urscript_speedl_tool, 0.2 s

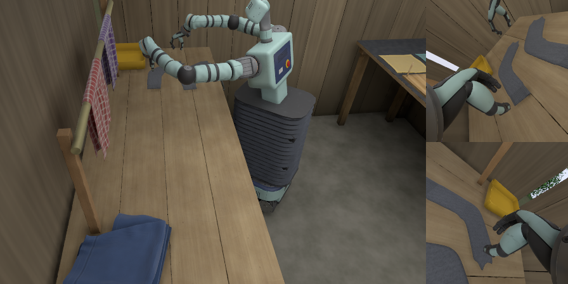R -192 938 1976, 0 100 0, -97 0 26, 36, tips 13 15 105, 18 64 105, 4 64 105. L -309 927 1698, 0 100 1, 16 1 -99, 36, tips 13 -15 104, 18 -64 105, 3 -64 105. Base. Camera 1893, 2 66 75, 100 -4 0

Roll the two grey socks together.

speedl(in_tool([-0.002, -0.001, 0.000, 0.00, 0.00, 0.00]), a=5) # right
rq_move(140) # right
set_thumb([0.000, 0.000, 0.000]) # right
set_index([0.000, 0.000, 0.000]) # right
set_middle([0.000, 0.000, 0.000]) # right
speedl(in_tool([0.001, -0.001, -0.001, 0.00, 0.00, 0.00]), a=5) # left
rq_move(140) # left
set_thumb([0.000, 0.000, 0.000]) # left
set_index([0.000, 0.000, 0.000]) # left
set_middle([0.000, 0.000, 0.000]) # left
set_base([0.034, -0.102, -0.10])
